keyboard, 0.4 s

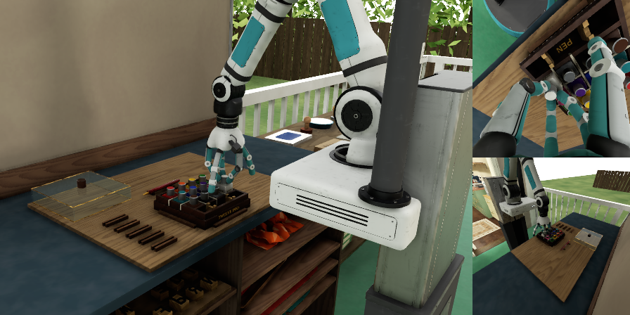R -15 465 1210, -1 100 2, -78 -2 62, 18, tips 0 -16 147, 91 -30 145, 10 14 147, -11 15 147, -89 -29 145. Base. Camera 560, 1 32 95, 100 -4 0

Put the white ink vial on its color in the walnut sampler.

> f20 x15 thumb 0 -4 2 middle 2 3 1 ring -2 2 1
